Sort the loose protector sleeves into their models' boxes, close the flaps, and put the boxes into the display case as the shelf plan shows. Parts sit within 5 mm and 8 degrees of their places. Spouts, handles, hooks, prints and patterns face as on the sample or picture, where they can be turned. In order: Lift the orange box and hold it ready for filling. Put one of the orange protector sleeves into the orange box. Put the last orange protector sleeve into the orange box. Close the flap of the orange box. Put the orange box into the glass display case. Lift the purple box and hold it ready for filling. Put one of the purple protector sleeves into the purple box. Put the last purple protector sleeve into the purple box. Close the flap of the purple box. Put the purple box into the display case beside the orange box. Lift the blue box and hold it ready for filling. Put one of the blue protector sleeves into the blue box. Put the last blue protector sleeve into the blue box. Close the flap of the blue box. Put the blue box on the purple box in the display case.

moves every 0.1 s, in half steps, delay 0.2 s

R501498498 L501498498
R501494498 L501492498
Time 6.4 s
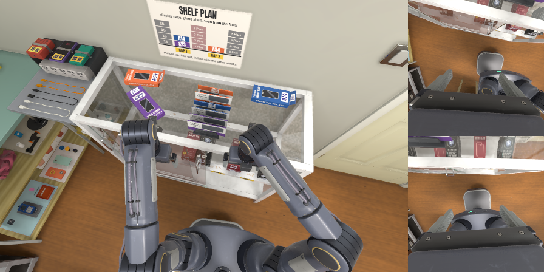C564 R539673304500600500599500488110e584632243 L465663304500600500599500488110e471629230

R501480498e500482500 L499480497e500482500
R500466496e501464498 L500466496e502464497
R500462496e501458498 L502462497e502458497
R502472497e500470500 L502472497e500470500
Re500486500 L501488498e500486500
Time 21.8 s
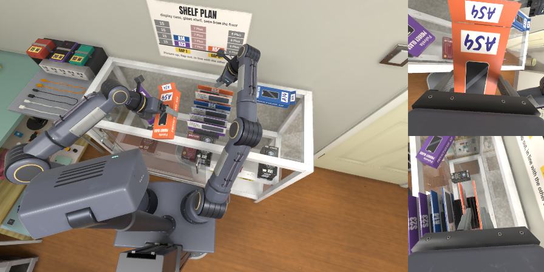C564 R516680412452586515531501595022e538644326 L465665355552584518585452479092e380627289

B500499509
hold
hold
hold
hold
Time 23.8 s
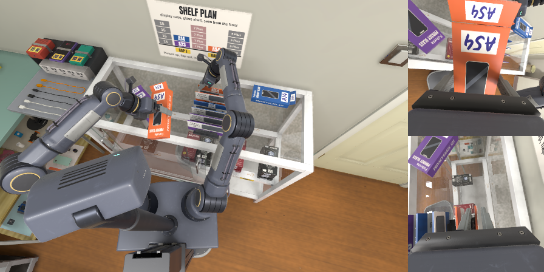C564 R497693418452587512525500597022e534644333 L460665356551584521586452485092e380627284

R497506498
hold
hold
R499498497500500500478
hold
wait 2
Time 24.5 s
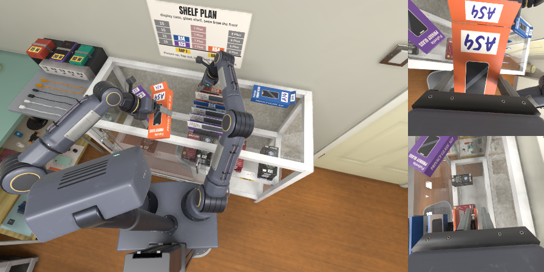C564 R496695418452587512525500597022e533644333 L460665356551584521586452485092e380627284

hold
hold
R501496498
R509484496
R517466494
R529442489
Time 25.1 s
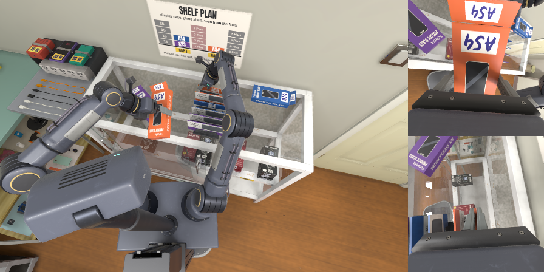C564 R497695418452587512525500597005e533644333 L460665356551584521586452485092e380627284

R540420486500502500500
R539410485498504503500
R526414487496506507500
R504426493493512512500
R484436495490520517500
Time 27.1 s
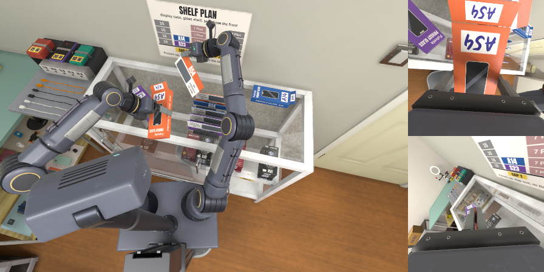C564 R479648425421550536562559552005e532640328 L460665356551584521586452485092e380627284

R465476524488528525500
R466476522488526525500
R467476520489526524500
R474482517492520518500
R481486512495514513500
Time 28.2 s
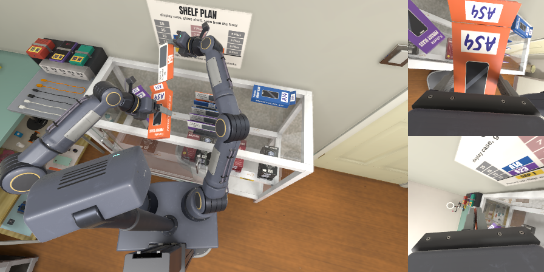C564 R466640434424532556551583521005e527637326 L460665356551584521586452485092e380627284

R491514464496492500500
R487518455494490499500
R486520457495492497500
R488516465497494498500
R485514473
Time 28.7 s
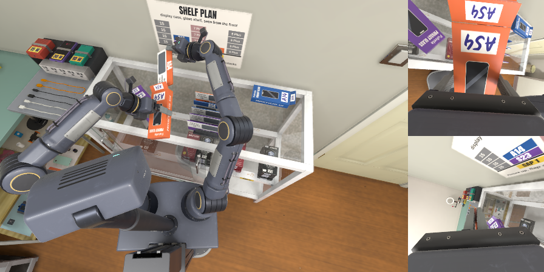C564 R463644426421535550551584521005e530635321 L460665356551584521586452485092e380627284

R487512479
R488510481
R490508481500502500500
R496504475502504501500
R505500468503508502500
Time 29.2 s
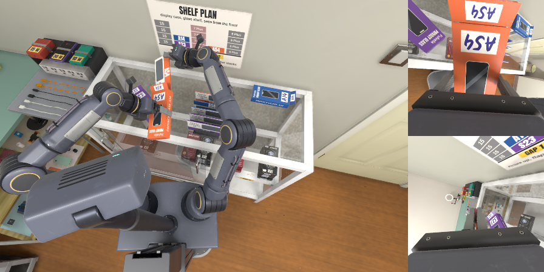C564 R460647421420536548551584521005e531633319 L460665355550584521586452485092e380627284

R514498452507512504500
R518498437507514504500
R523502421508514502500
R513510401503508502500
R498524383499500502500
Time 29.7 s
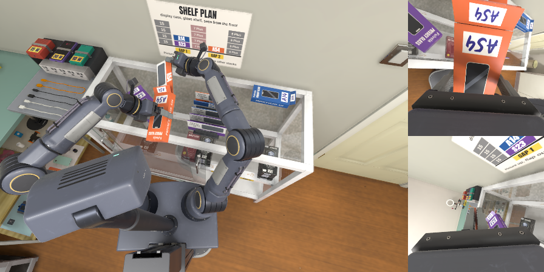C564 R465647414425531559551584521006e535630308 L461665352551584518586453479094e380627284

R489532376496494500500
R483532386
R494522418
R500512456
R500504477498498499510
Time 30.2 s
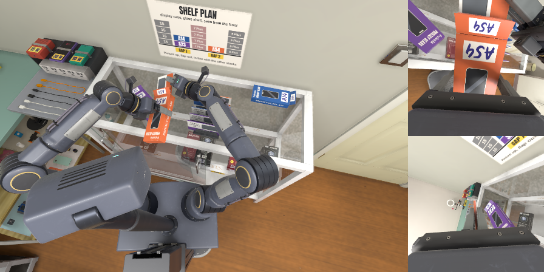C564 R466653391427529562551584521005e540626285 L460665355551584520586452484093e380628285

R501500491500498500508 L498498499500498500492
hold
hold
hold
R499494509
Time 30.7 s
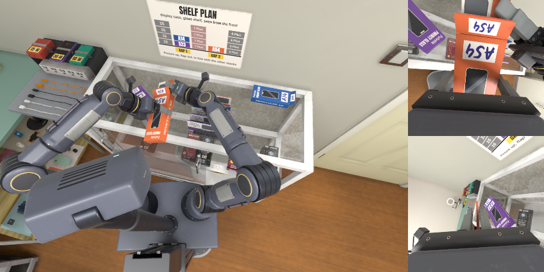C564 R466654387427529561550584520015e541626280 L460665356550584521586452485092e380628285

R499490525 L500498496
R501488542497500501500 L498498496503504499500
R506488550492502502509 L493498496504508500500
R514496543484502504500 L485498494507518500500
R521508528474502508500 L478498490507526500500
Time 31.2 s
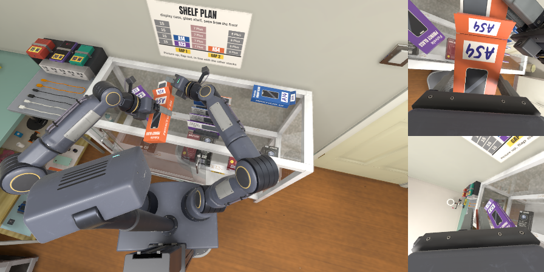C564 R466652395427530561550585518013e540626288 L460665355551583521586452482092e380627283

R526516515468502512500 L473498487510532499500
R528520507465504512500 L470498487512534500500
R530522504465504512500 L469500489513536501500
R530522504463502511500 L468500488513538501500
R530522504462502513500 L468498488513538498500
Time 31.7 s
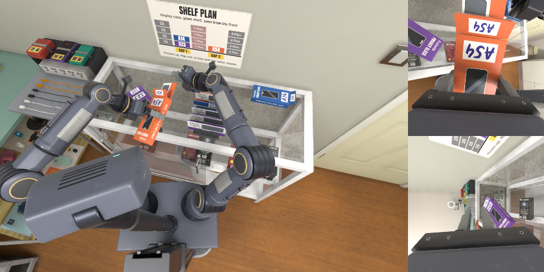C564 R472656400425539554543590495022e539627293 L454665353556582514578454458092e381627279

R528522504463502511500 L468498488513536498500
R530522504463504511500 L468498488512536500500
R529522503463504511500 L469498486513538501500
R528520504465502512500 L468500488513536501500
R528522504464502514500 L468500488512536500500
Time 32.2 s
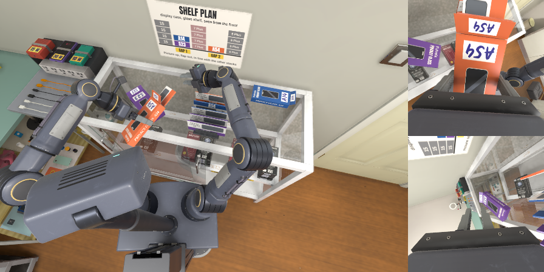C564 R480662402421546541532587463022e539628300 L445664351560580504558460429092e381627276

R530522504462502513500 L466500487512536500500
R529520503465502512500 L468500488513536498500
R527518502465504512500 L469500486513536498500
R529520503463504511500 L466500487512536500500
R528520504463502511500 L466498487513536501500
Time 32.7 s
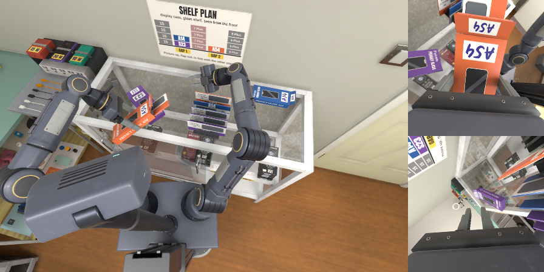C564 R488668403416548527521573435022e540632308 L436665348560580493529469409092e381627277

R528520504465502512500 L468500488513536501500
R530518504465502512500 L468500488512536500500
R530518504463502511500 L469500489510534499500
R528518504463504511500 L475500490509526501500
R528518504462504513500 L483498493507518500500
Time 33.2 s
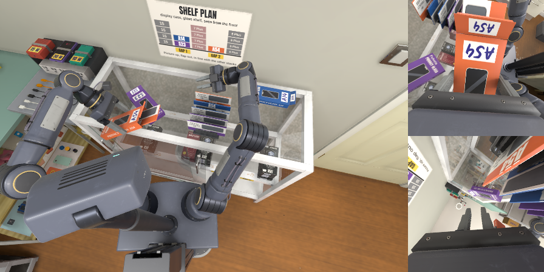C564 R497674405411545512512546412022e542638320 L427665346556581481495481402092e379628280

R529518503464502514500 L491498495
R529518505464502514500
R528516504465502512500
R526514503466502510500
R520512502474502508500
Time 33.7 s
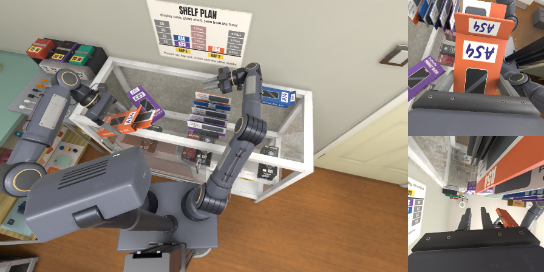C564 R504678407407537501506518402022e544645328 L424665345555581480487484402092e379628280

R515508502483502506500
R507504500489502503500
R501500498
hold
hold
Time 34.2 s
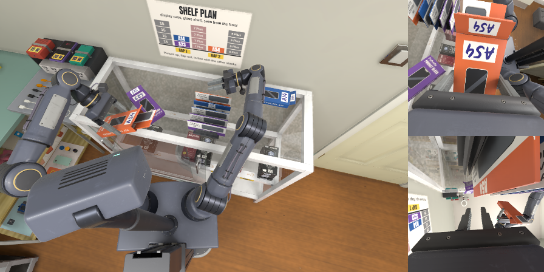C564 R508681407405531496504499400022e546651334 L424665345554581479487484402092e379628280

hold
hold
R497498498
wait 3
B500500499
B502500490
B504500473
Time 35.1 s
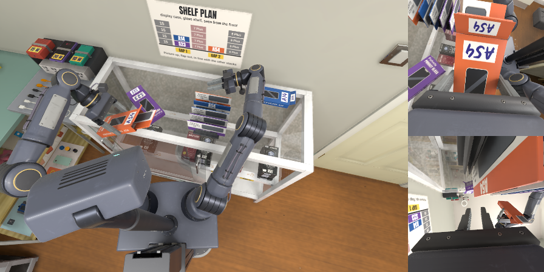C564 R507681408405531496504500400022e546651334 L424665345555581479487484402092e379628280

B507500455
B509499443
B510499439
B509499442
B507500453
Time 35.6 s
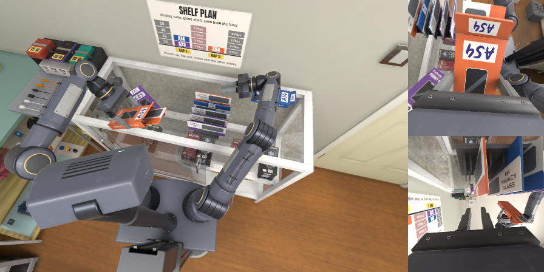C564 R527681403405531510490500401022e554651326 L436665353551581472474484405092e381628293

B504500470
hold
hold
hold
hold
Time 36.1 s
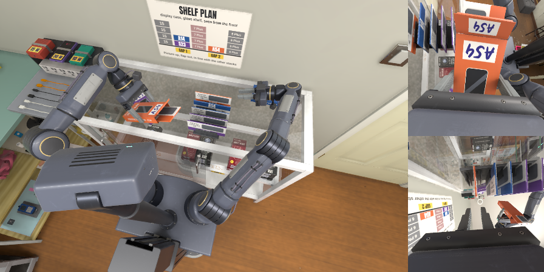C564 R544681397407531521478500402022e562651315 L447665358547581466462484409092e387628307

hold
hold
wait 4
R495508497
R490520497
R483532497
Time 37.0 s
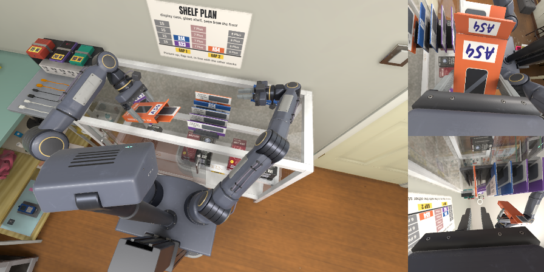C564 R544681397407531521478500402022e562651315 L447665358547581466462484409092e387628307

R476542498
R470542499
R467534502
R467522504
R470514504
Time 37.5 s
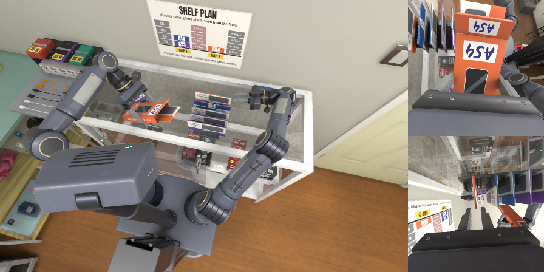C564 R539690397407531521478500402022e562651315 L447665358547581466462484409092e387628307

R478506501
R487502499
hold
hold
R499500497500500500478
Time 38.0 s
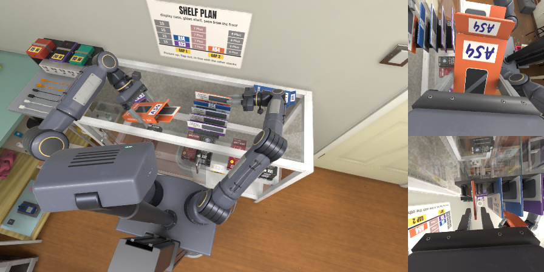C564 R532694398407531521478500402022e560650316 L447665358547581466462484409092e387628307

hold
hold
hold
hold
hold
R498494499
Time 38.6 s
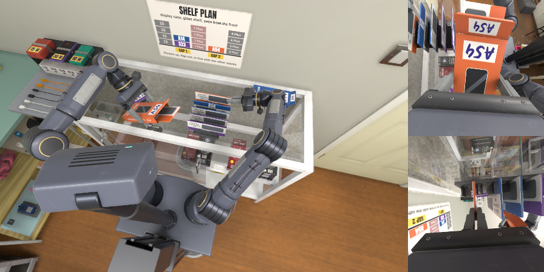C564 R532694398407531521478500402005e560650316 L447665358547581466462484409092e387628307

R498480499 L497504505498502496500
R499462497 L495510513495504493500
R499434497 L491518527494506487500
R498412496503500499500 L490522538491506483500
R491404488507498495500 L487528546489508480500
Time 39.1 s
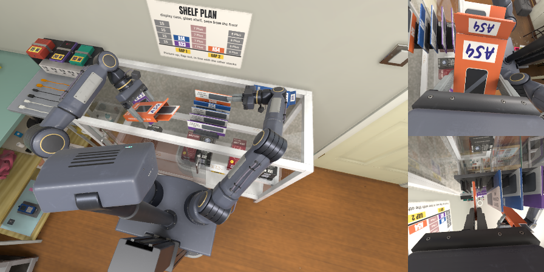C564 R532689398407531521478499402005e560649315 L447666360550579463460483410092e386628309

R482412478510496490500 L487530546489510480500
R473424466516494484500 L488526541490508481500
R466438455523492481500 L490520533491506483500
R463446448525490477500 L492514521495504488500
R461448447527488474500 L496508511497502494500
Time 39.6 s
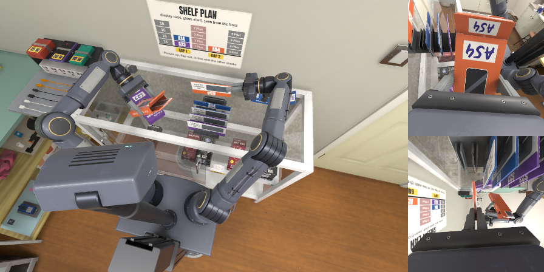C564 R528667393410537521482511402005e555641308 L444674372559565452450482415092e382635325

R461448447527488474500
R461448447528490475500
R461448447528490475500
R461448447527490474500
R461448447527490474500
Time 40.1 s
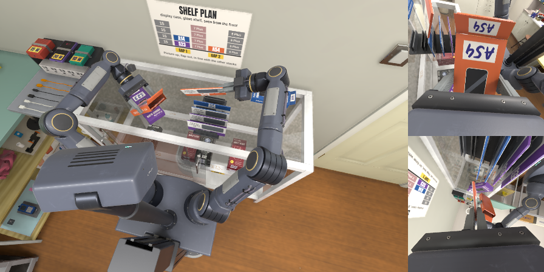C564 R518653380418552524496538407005e548631291 L443675375561561449448482416092e380638330

R462448450526490476500
R463448448526488476500
R463448448527488474500
R462446450527490474500
R462444450528490475500
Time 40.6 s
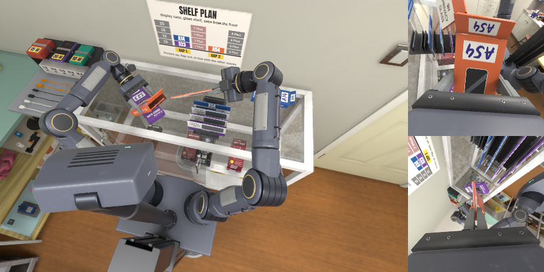C564 R506638365431565532519559422005e544626273 L443675374561561450448482416092e380639330

R462446450527490477500
R463446448526490476500
R463446448527490474500
R464448451526490476500
R467458460521492480500
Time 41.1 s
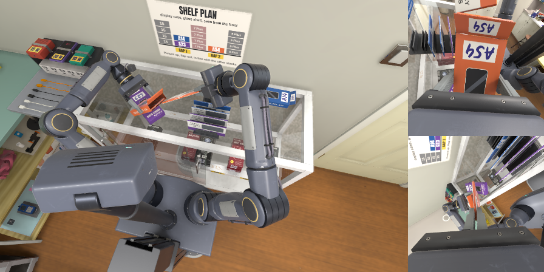C564 R496624352444570543541569441005e543627264 L443675374561561450448482416092e380639330

R478468471515494486500
R488480481509496492500
R494490490
hold
hold
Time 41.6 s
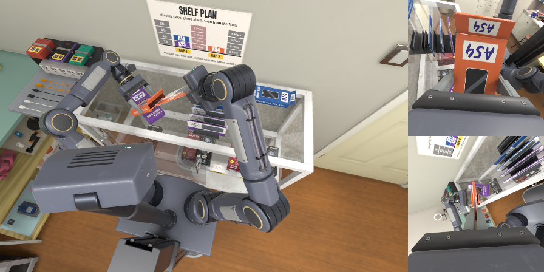C564 R491616346450571550552570452005e543627263 L443675375561561450448482416092e380639331

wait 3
R503500495 L502498497
hold
R502500497
hold
hold
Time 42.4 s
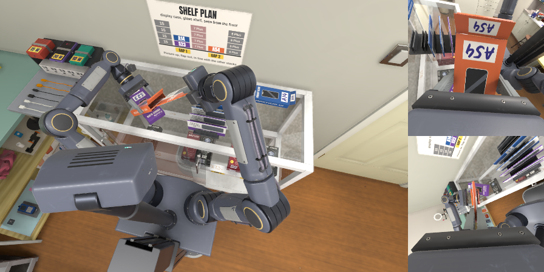C564 R491617346450571550552570452005e543627263 L443675374561561450448482416092e380639330

R495506501
R490514506500498500500
R480526514499496502500
R475536520498494503500
R474538522497494505500
R476536521497496505500
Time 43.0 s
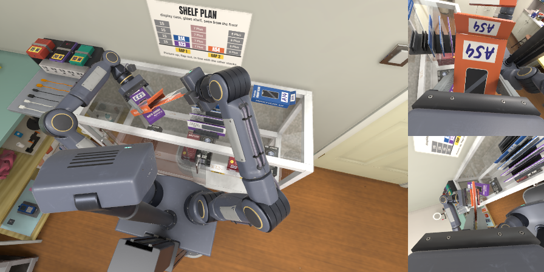C564 R488621349449571548552570452005e543627263 L443675374561561450448482416092e380639330

R482528520
R490522517
R495516516
R496514514
R494512510
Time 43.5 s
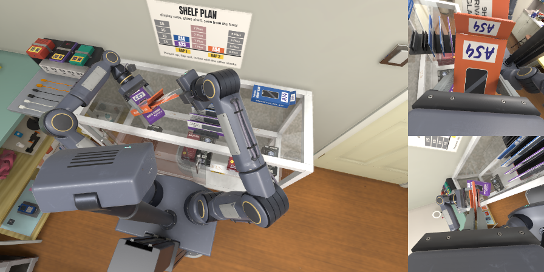C564 R483629355446571545552571452005e543626266 L443675374561561450448482416092e380639330

R492514507501502498500
R483514502505506496500
R473516494508510493500
R461524491509512492500
R451532493509512492500
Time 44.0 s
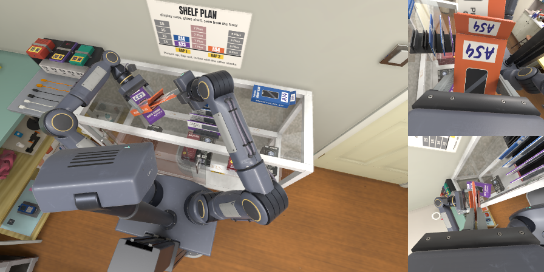C564 R479634357448571548552571452005e543626266 L443675375561561450449482416092e380638330

R444544500508510493500
R439556506505506496500
R436564514504504498500
R441562519
R451554518
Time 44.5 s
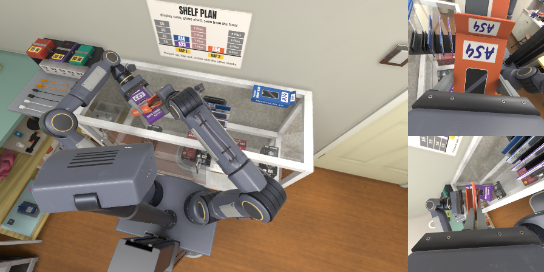C564 R464647359457570557552571452005e542626271 L443675374561561449448482416092e380639330

R461542515
R474528508
R487514502500500500510
R498502499500500500508
hold
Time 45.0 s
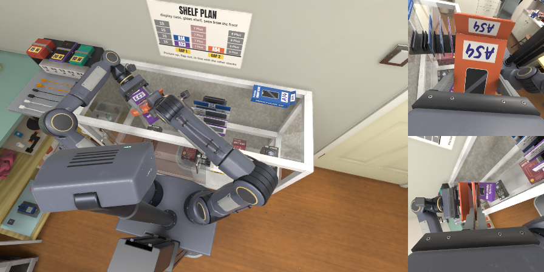C564 R454657362457570557552571452005e539625278 L443675374561561450448482416092e380638330

hold
hold
hold
R502498497
R508490493
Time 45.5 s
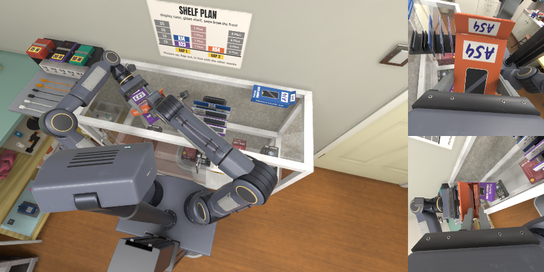C564 R454657363457570557552571452013e538625278 L443675374561561450448482416092e380638330

R519476488500500500537 L503498495
R532456481498498499500 L513494489499502497500
R542442476493498496500 L526488478498504492500
R544432472488496493500 L548478461497506485500
R539428472484496488500 L567470444496508479500
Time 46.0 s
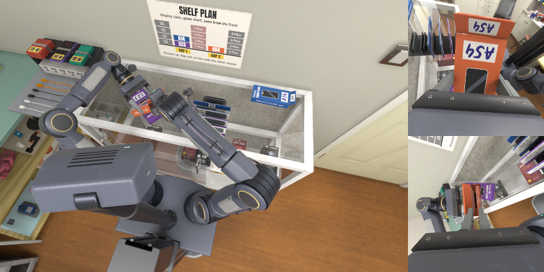C564 R460649360457572555553569451016e540625274 L446674373562559448447483417092e381638330

R537430473480496486500 L580464433493510475500
R533434475480496486500 L584462431493510473500
R529440478479496488500 L583462432493508473500
R526446478479496488500 L579464435493508475500
R522458482483498490500 L566470446496508479500
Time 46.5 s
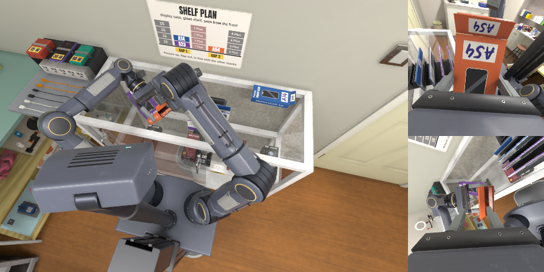C564 R469632354463583542561556444050e538625280 L464666358568544441438491422092e382636327

R516470488486500492500 L547476458497506485500
R508484493 L526486476496502491500
R502494497498500496500 L510494490
hold
R499500497
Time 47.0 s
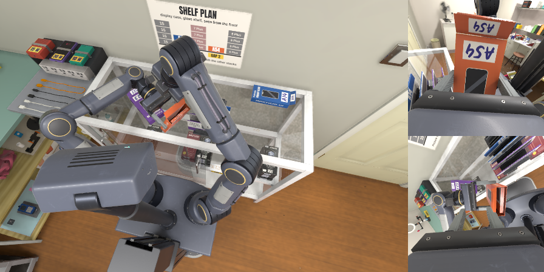C564 R473624351468590531565544439050e530625290 L477661348570531436433497426092e384635327

hold
hold
R498506499499500502500
R496516502
R492528507
R492536507
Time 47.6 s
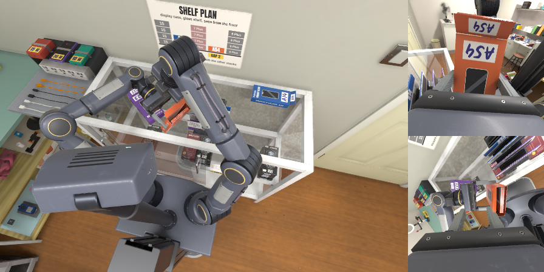C564 R473625351468590530565544438050e530625290 L477661348570531436433497425092e384635327

R498534499499502502500
R511528488
R523522476500500500500
R531520467 L500498496501500498500
R537522464
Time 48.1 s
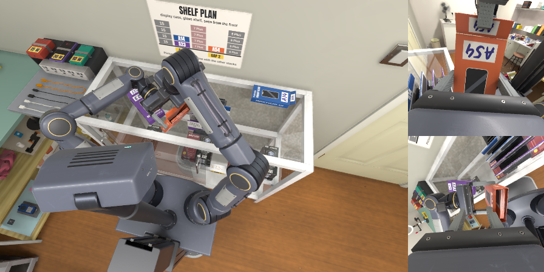C564 R473634351468590530565544438050e534625286 L477661348570532436433496425092e384635327

R537524464
R529526470 L501498498
R518528480
R504530493
R495530501
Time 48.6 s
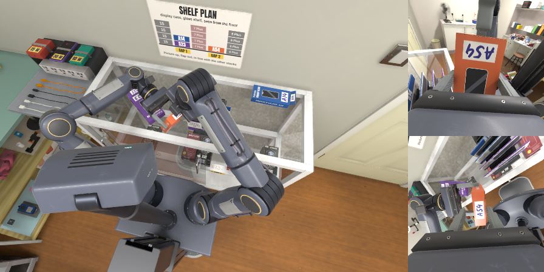C564 R481640343468590530565544438050e541625272 L477661348570531436433497425092e384635327

R492526507
R493518505
hold
R499502497
hold
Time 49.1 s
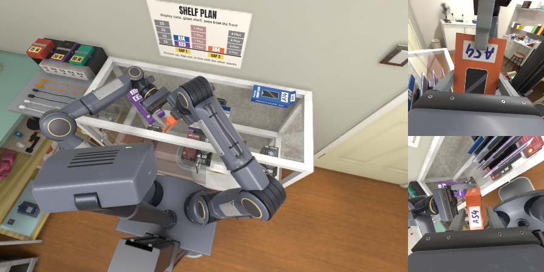C564 R480647345468590530565544438050e542626270 L477661348570531436433497425092e384635327

R499498497500500500475
hold
hold
hold
hold
hold
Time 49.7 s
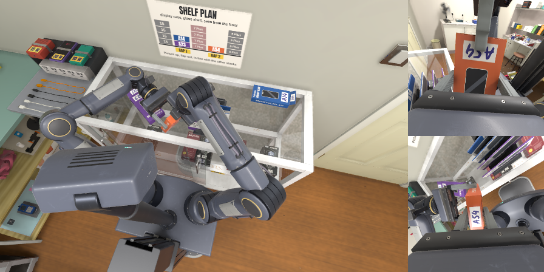C564 R480647344468590530565544438030e542626270 L477661348570531436433497425092e384635327

R501500498500500500494
hold
hold
hold
hold
hold
L499498497500500500517
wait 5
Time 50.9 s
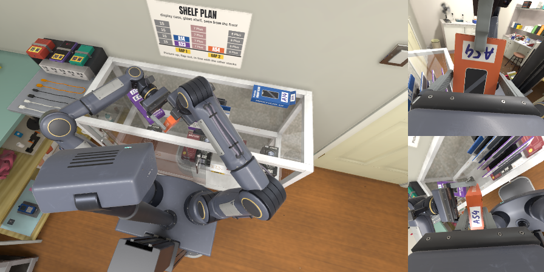C564 R480647345468590530565544438030e542626270 L477661348570531436434497425110e384635327

L494498503
L483492513
R503502495 L469486526
R509506492498498503500 L457482538498496503500
R524518482494496510500 L456486539494488506500
R545532470488494516500 L467492534490480510500
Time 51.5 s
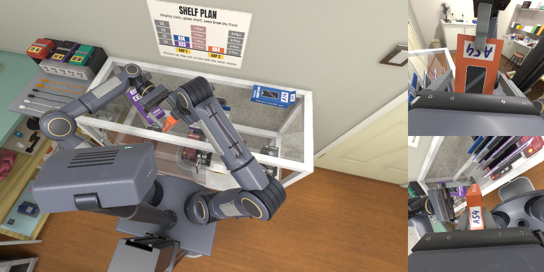C564 R480648344468590530565544438030e542626269 L473659351570531436434497425110e383636327

R564544461484494521500 L479500525488474514500
R576552456482492524500 L486506520487472515500
R582556455482492527500 L487510518484470516500
R582556455483496525500 L489510519484468516500
R581554456486498524500 L487510518486468517500
